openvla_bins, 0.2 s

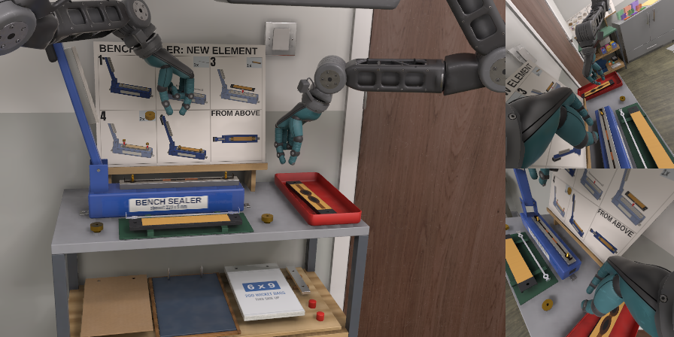R 82 -23 1342, -8 100 3, -63 -7 77, 5, tips 15 33 125, 15 63 126, 6 44 74, -10 40 66. L -173 -133 1277, -5 97 23, -89 6 -44, 5, tips 15 -33 124, 15 -62 126, 6 -44 74, -10 -41 66. Base. Camera 504, 4 -95 -29

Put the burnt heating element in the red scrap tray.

115 124 132 128 104 123 3 128 131 127 127 126 127 128 128 128 128 128 128 116 139 119 151 135 121 0 129 127 127 130 135 126 128 128 126 128 128 128 128 128 128
